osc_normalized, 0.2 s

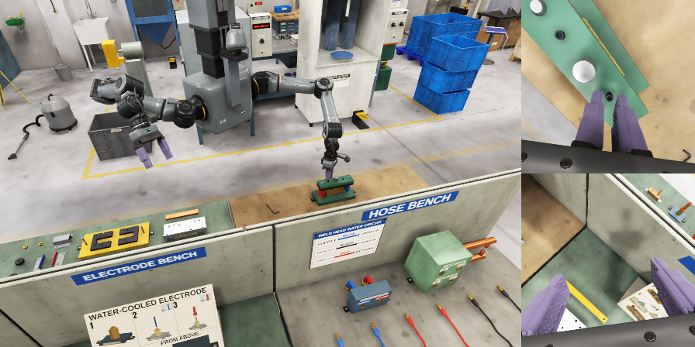R 301 -521 1444, 59 -1 -81, 34 -90 26, 94. L 514 295 1008, 6 0 -100, 23 -97 1, 15. Base. Camera 1206 -856 2072, -58 53 -62, 69 72 -3

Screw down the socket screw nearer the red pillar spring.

[0.000, 0.000, 0.000, 0.000, 0.000, 0.000, -1.00, 0.000, -0.001, -0.015, -0.019, 0.055, 0.516, 0.68, 0.000, 0.000, 0.000]
